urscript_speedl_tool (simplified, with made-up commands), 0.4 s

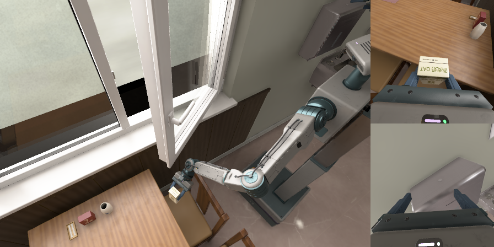R 988 517 1227, -31 44 85, 93 34 16, 110. L -41 1192 376, -48 70 -54, -75 0 66, 57. Camera 2074, 1 80 59, 100 -2 0

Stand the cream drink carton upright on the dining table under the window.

right: speedl(in_tool([0.000, 0.000, 0.000, 0.00, 0.00, 0.00]), a=5)
right: rq_move(0)
left: speedl(in_tool([0.011, 0.011, 0.033, -0.12, -0.02, 0.08]), a=5)
left: rq_move(127)
